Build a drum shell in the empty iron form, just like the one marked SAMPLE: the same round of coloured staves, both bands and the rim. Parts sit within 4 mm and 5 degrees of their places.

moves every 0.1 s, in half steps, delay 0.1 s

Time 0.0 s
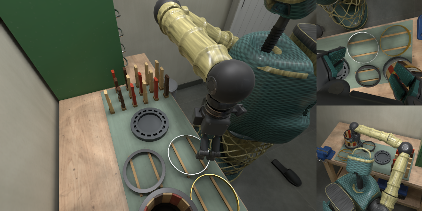C549 R537610308500600500491500400112e511559426

hold
R500496500
R500484500e500484500
R500468500e500468500
R502456499e500456500
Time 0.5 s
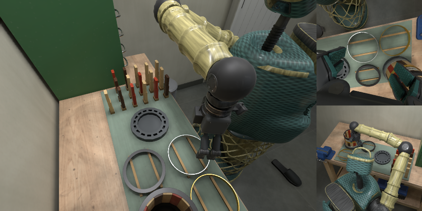C549 R537607308500600500491500400112e511558426

R503448501e502454499
R500448500e503454501
R500456500e500458500
R500458500e500458500
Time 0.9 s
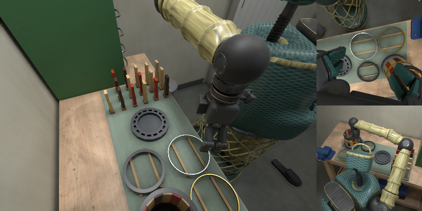C549 R537596308500600500491500400112e511548426

R500460500e500460500
R500462500e500462500
R500464500e500462500
R500464500e500462500
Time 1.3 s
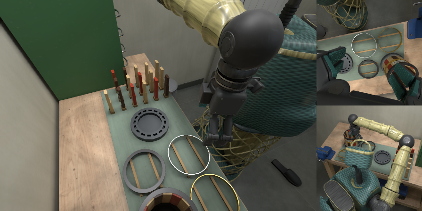C549 R537588309500600500491500400112e511540426

R500470500e497466499
R500482500e496476500
hold
hold
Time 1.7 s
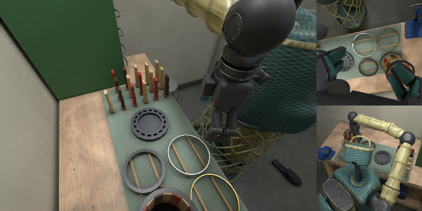C549 R537583308500600500491500400112e510533426

hold
hold
hold
B494500505
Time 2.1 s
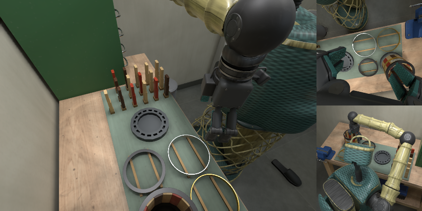C549 R537583308500600500491500400112e510533426

B481500516
B466499529
R514498496 B455498539
B450498542
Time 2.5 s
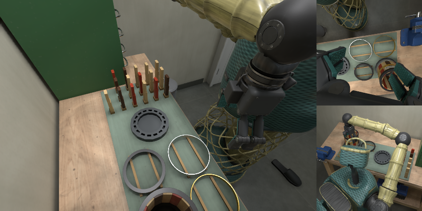C549 R553583302501600500497500400112e517533420

R500500500 B452498538
B461499531
B474500520
R494500501
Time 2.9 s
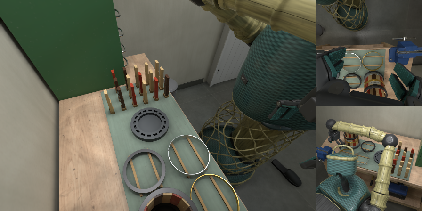C549 R584583294500600501508501400112e536532406

hold
R492500502
hold
hold
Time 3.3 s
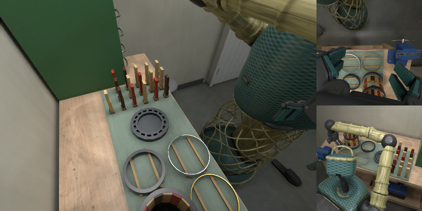C549 R585583294500600500508500400112e539532404

hold
hold
hold
hold
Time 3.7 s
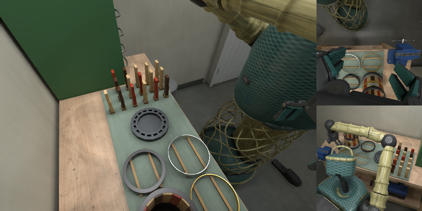C549 R585583294500600500508500400112e539533404

R477502516500502500500
R449504535500506500500
R422506553500514500500
R411506562500524500500
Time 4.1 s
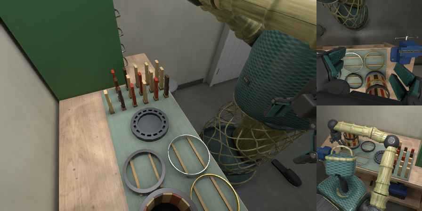C549 R578584298500600500505500400112e536533409

R406508565500532500500
R402508567500538500500
R401508568500540500500
R402506567500540500500
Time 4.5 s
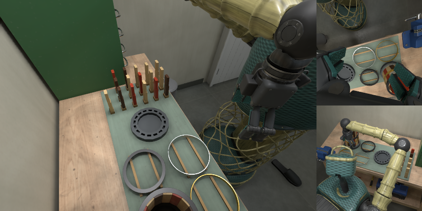C549 R557585313500600500480500402112e528534427

R402508567501540502500
R402508567503540501500
R402508567502540499500
R404508566500540500500
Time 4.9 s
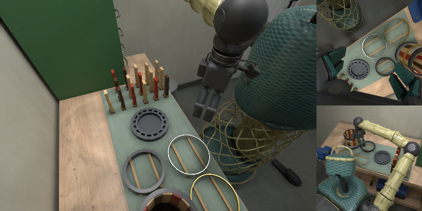C549 R536587327501600500452500412112e525535445

R402508567501540502500
R402508567501540502500
R403508564501540502500
R404508566501540502500
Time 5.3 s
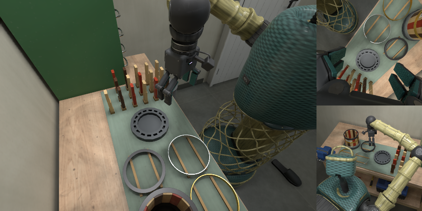C549 R515589342500600500428500431112e523536460

R402508567500540500500
R404506566500538500500
R411508562501530502500
R420508554501522502500
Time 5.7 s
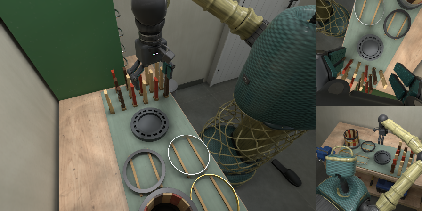C549 R494591356501600500411501454112e523538472

R435506543501512502500
R450504534501506502500
R473502518
hold
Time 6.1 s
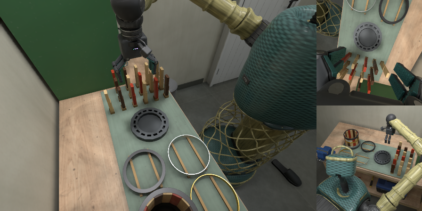C549 R481592365501600500407500462112e523540478

R502498499
hold
hold
hold
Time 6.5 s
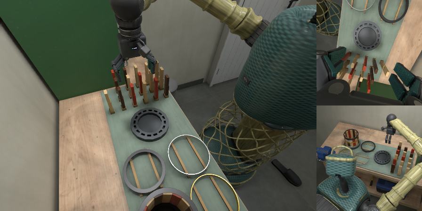C549 R481592365500600500407500462112e523541478

R479502524503500501460
R456508551506500503460
R436512577513500506460
R427516592518498508460
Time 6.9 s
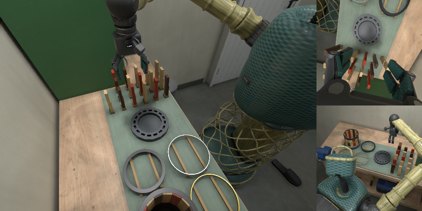C549 R475593373499600503407500462075e523541481

R420514596521498508469
R418518597524500509500
R418528597525500511500e500510516
R424542591523498512500
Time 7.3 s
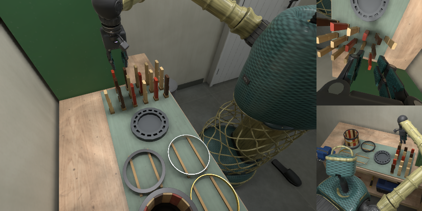C549 R458597394493598519408501462037e524541485

R438560576519498509500
R455572557516500507500
R474572531510500506500
R488560512
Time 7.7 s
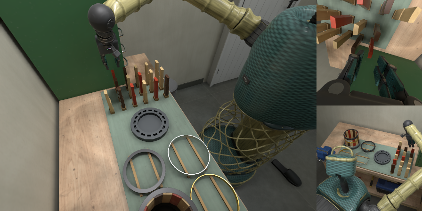C549 R445610409487594531408500461037e523546489

R497534502
hold
hold
R502500499
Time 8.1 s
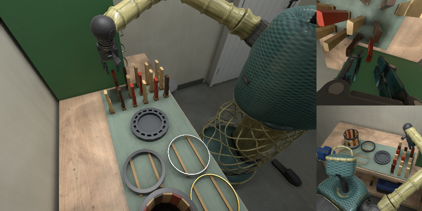C549 R445616410486594532408500461037e522549489

hold
hold
R500516500
R500534500499502498492
R500546500
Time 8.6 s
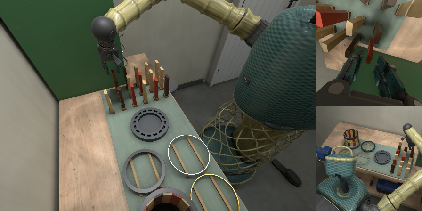C549 R445619410486594532408500461037e522550489

R500544500500500500500
R502532499
R502520499500500500477
hold
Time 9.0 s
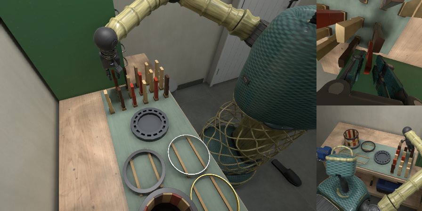C549 R445627410487594531408500461026e520554489

R500502500
hold
R500498500
R500478500
R500452500
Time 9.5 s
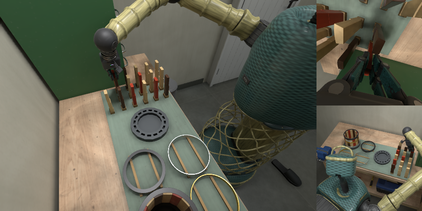C549 R445627410487594532408501461013e520554489

R502416499
R502394499e515460498
R502378499e518454494
R502376496e519452489
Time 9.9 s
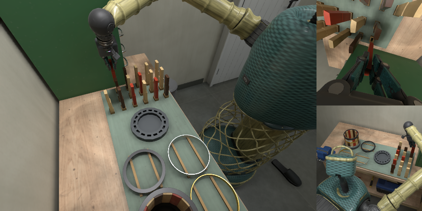C549 R445608410487594531408500461013e522547489

R516378484500506500500
R534390464501512502500e526430461
R558422438503518501500e530422445
R579452418502526499500e535418430
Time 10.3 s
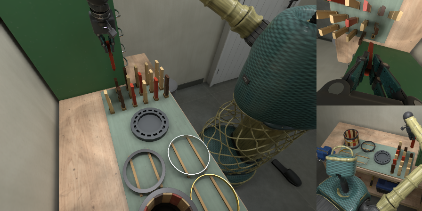C549 R450584405489594532406500467013e527535485

R588480409500530500500e531434431
R589492408500530500500
R591500409499530498500
R589500408499530498500
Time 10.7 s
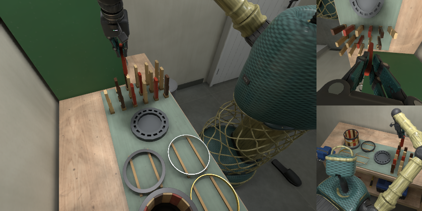C549 R469580385495594534401500488013e533521470

R591502407499530498500
R593506406500530500500
R589516408500530500500
R587528411499530498500
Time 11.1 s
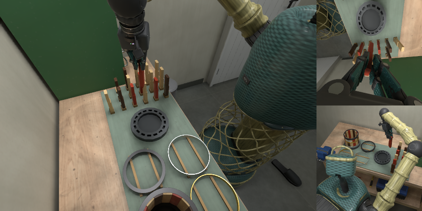C549 R488581366503594535400499510013e535517457

R581550417497530499500
R573574427497530499500
R555596444499526498500
R536612463499518498500
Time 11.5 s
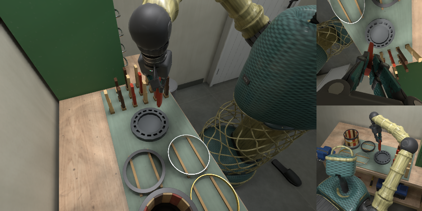C549 R504593349510594533405499531013e536518444

R518610480497510499500
R508598493
R502576499
R500556500500500500500
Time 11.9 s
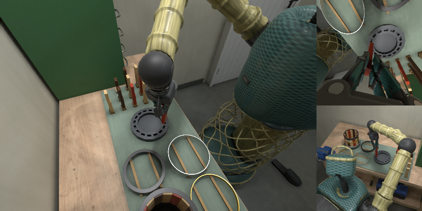C549 R508615345513594532407500537013e531526438

R500530500
hold
hold
hold
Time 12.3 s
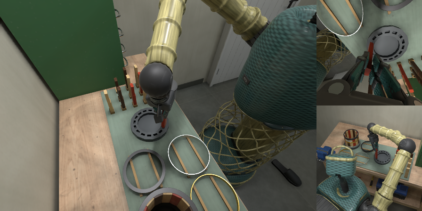C549 R508621345513594532407500537013e529529437

hold
R502500499
R503500501
R503502501
R503504501
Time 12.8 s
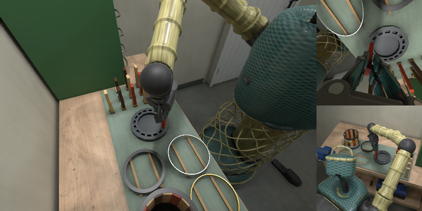C549 R508621345513594532407500537013e529529438

R500506500
R500506500
R500508500
R502508499
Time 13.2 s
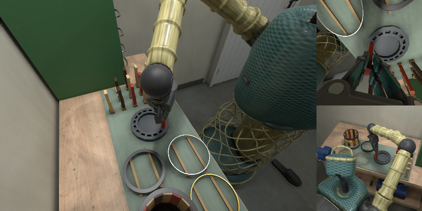C549 R508622345513594532407500537013e529529438

R502510499
R500510500
R500510500
R500510500
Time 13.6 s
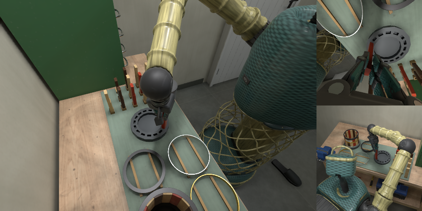C549 R508624345513594532407500537013e528530437

R502510499
R502508499
hold
hold
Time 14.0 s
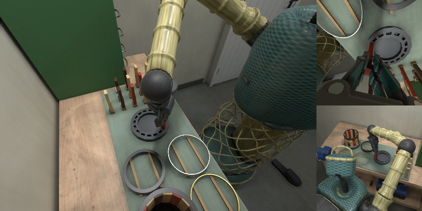C549 R508626345513594532407500537013e528531437

R500500500
hold
R500500500500500500514
hold
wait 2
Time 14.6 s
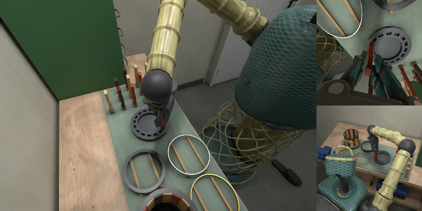C549 R508626345513594532407500537027e528531437

R500494500
R500466500
R499434505500500500510e519466512
R490422529498496501500
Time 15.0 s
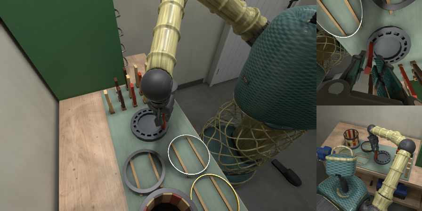C549 R508624345513594532407500537027e528530437

R474430557494490501500
R459458587490480503500
R450484604488470503500
R448498609488464503500
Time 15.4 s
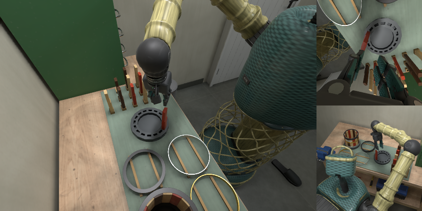C549 R504610353510595530405500532037e531523451

R450500608485464502500
R450500608485464502500
R448500609484464500500
R448502609486464499500
